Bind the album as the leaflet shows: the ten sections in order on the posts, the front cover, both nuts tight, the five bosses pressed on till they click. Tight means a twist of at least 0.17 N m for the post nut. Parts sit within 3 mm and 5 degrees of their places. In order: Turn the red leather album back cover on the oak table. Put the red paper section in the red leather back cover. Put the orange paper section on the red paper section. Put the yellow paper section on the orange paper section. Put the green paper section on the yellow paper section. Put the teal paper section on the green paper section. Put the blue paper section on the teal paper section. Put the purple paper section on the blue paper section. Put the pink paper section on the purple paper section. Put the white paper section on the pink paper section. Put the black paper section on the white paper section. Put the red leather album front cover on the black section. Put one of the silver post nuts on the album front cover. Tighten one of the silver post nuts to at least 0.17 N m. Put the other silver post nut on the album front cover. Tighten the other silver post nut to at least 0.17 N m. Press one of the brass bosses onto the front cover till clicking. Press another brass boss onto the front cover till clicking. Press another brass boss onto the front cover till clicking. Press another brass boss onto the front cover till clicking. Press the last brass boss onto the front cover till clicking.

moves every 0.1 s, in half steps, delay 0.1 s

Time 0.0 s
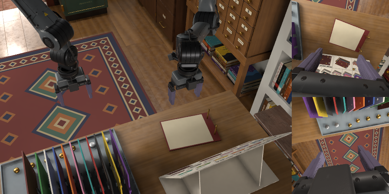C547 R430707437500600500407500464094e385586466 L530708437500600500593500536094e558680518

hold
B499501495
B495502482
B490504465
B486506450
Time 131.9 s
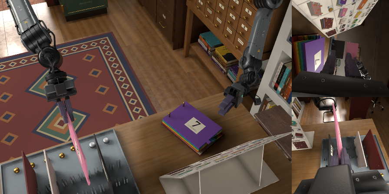C547 R435693400528565429411489456009e373634512 L569733443433510427488401497028e628665543

R608472528484466535500 L454426450526494495500
R607478526486466536500 L447432446531494494500
R607486526486466534500 L444434439533492493500
R607496526484468533500e545508452 L443436436534490491500
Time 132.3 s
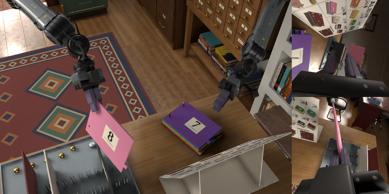C547 R459687407528564429432462438009e379635504 L559717432437528428484404476028e635654537

R605504527484468533500e551508450 L441438438536490491500
R605506525486468534500e558510448 L441438438536492491500
R599506524487470532500e562508451 L443438436536492491500
R578504518489476524500 L444438439536492491500
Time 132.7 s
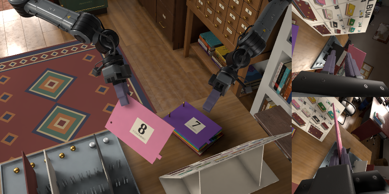C547 R482687413529564429462440430009e390637493 L546703419444550434481415451028e631652522

R553502513494484515500 L447440444534492491500
R525500507496492507500 L456452458527492493500
L469470470518496495500
L479498479509498496500
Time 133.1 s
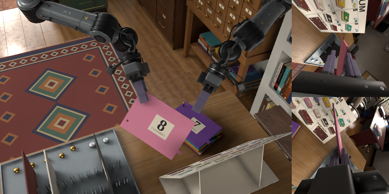C547 R495688415530564429479432430009e398638487 L535690406452568444481430431028e618647501

L481518480
R500500500500500500500 L476538475
L470548467
L471540469
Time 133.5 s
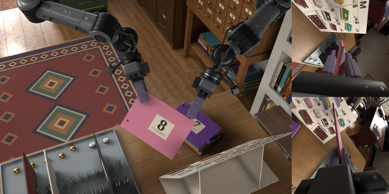C547 R495688416530564429479432429009e398638487 L530693401453571447480433428028e611647495

L481528478500500500500
L493514490
L499504498
hold
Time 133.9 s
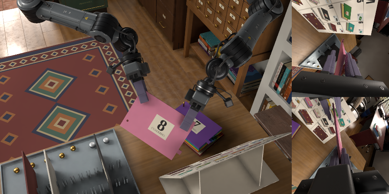C547 R495688415530564429480432429009e398638487 L525700396453571447480433428028e605649492

hold
L500500500500500500472
hold
hold
hold
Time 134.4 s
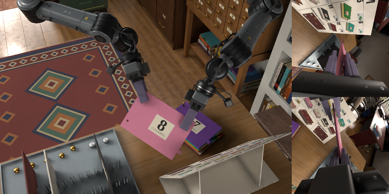C547 R495688416530564429480432429009e398638487 L525700396453571447480433428015e605650492

hold
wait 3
R500498500500500500521
hold
hold
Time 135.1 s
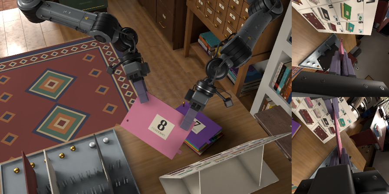C547 R495688416530565430480432429009e398638487 L525700396453571447481433428009e605650492

hold
hold
hold
R496496505
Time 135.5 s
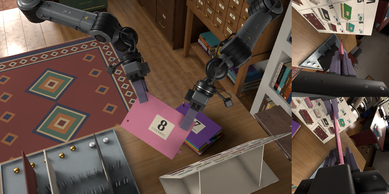C547 R495688416530565430480432429030e398638487 L525700396454571447480433428009e605650492

R493484519
R486468536
R477452552
R477454552500502500500
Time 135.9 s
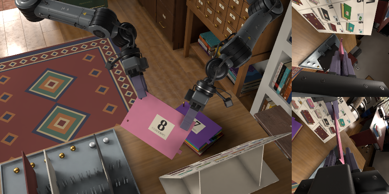C547 R493684420530565430480432429030e396637488 L525700396454571447480433428009e605650492

R483468537
R492484521 L507504504498500501500
R497492512 L517514515491502504500
R499498510502500499500 L531532530483504508500
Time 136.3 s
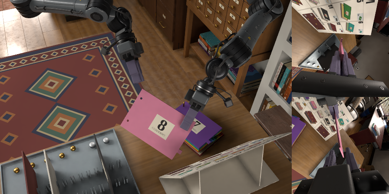C547 R489676429529564429479432430030e392634490 L526701397453570446480432430009e607651495

R500498508 L548548543474506511500
R498498508502502501500e499494496 L556556553469508514500
R498498508e501492496 L559560556467508514500
R500498506e501494496 L560558554465508513500
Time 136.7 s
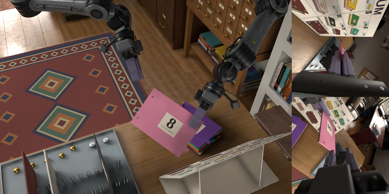C547 R489676430529565430478433429030e392634490 L535710405446557438483420442009e617657508

R498498506501500498500 L559560556465508513500
R498498506502502499500 L561560557465508515500
R498498506 L560558554467506516500
R500496506 L555556549470506512500
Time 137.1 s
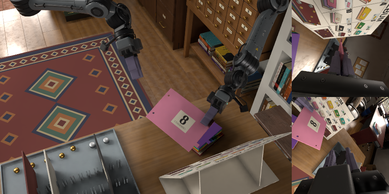C547 R489675432529566430477434428030e392633489 L548723418437533430489407466009e624662525

R498498508501500498500 L544556542474506509500
R501508511505504497500 L536554533479504509500
R506524516510508493500 L530552527481502507500
R516546525518514488500 L530550525483502508500
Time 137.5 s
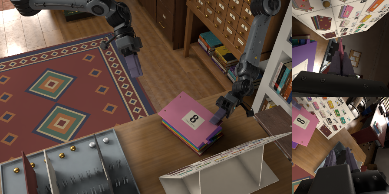C547 R489676434529567431476436428030e392633489 L559735427432514428495401486009e620670532

R523572536526522482500 L528552527483504508500
R530590542533528478500 L523544523486504506500
R531594546536530477500 L516532517491502504500
R531592546534528476500e526546511 L509518511495500503500
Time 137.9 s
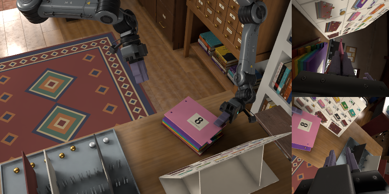C547 R493690441528575440457454422030e398641489 L565746433430501429500400498009e608678531

R531592546534528476500
R528580539530524481500
R521558529523516486500 L501500498
R512534516513510491500
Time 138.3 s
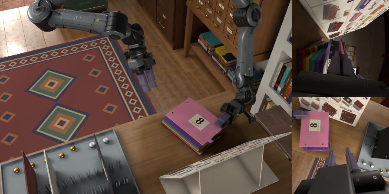C547 R500710451530584454435482426030e403652492 L566748434430499429501400501009e604680531

R502514507
R501502502501500498500
hold
hold
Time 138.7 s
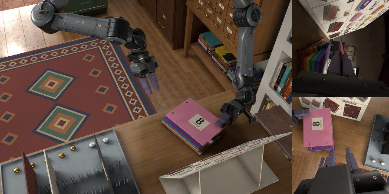C547 R502714453532585457431490428030e404655494 L566749434430499429501400501009e604680531

R482500489498502499489 L494502507
R459500476497506497500 L488504513
R429502464495508495500 L485504517
R411502454496510493500 L487504515
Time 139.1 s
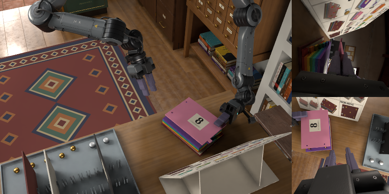C547 R496714449532584455429490430019e396653498 L565749436430499429501400501009e604680532

R401502447494512492500e425466545 L493502509
R397502444492512492500e433464546 L496502505
R397502444494512492500e441468546 L498502501
R397502446494512492500e450470544 L498506501
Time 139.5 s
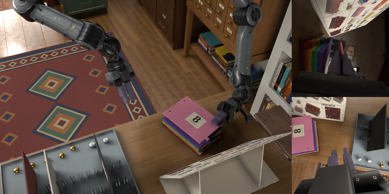C547 R477715439532580450423491436019e384647505 L563750438430499429501400501009e605681533

R397502446492512492500 L500506500
R399504447494512492500 L501508498
R401504447494512492500 L500510500
R402504448494512492500 L501508498
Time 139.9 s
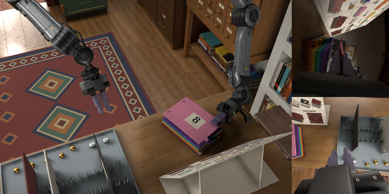C547 R454716427532576443417493444019e375641514 L563751438430499429501400501009e603681532

R407512453494512492500 L500504500498502499500
R415516453493510494500
R419520456493510494500 L500500500498500499500
R419522456495510495500e500500500 L500500500
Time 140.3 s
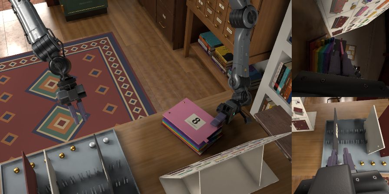C547 R433718416531571437413495451019e372640518 L563753438429499429500400502009e601682531

R418522458495510495500e504500495
R419520456493510494500
R420522459495510495500
R424520460495510495500
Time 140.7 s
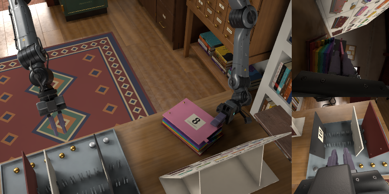C547 R415723407530567432409498458019e373640518 L563753438429499429500400502009e600682531

R440514469495508495500
R458510480
R480506488498502499500
hold
